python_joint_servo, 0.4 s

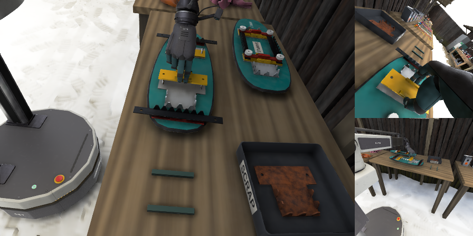R joints 0 85 189 -37 -87 95, 726 -117 938, 0 0 -100, -5 -100 0, 40, tips 15 16 122, 23 70 123, 6 72 122, -8 29 64, -17 31 56. Torso joints 693. Base. Camera 703 -666 1338, 3 68 -73, 99 7 10
arm.servo_j([0.008, 1.487, 0.189, -0.649, -1.526, 1.656])
arm.gripper.move(0.040)
arm.move_thumb(0.015, 0.016, 0.122)
arm.move_index(0.023, 0.070, 0.123)
arm.move_middle(0.006, 0.072, 0.122)
arm.move_ring(-0.008, 0.029, 0.064)
arm.move_little(-0.017, 0.031, 0.056)
torso.move(0.693)
base.move(0.000, 0.000, 0.000)

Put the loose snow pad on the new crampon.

arm.servo_j([0.009, 1.485, 0.189, -0.649, -1.520, 1.640])
arm.gripper.move(0.025)
arm.move_thumb(0.016, 0.026, 0.121)
arm.move_index(0.023, 0.062, 0.122)
arm.move_middle(0.006, 0.069, 0.122)
arm.move_ring(-0.009, 0.029, 0.062)
arm.move_little(-0.016, 0.031, 0.057)
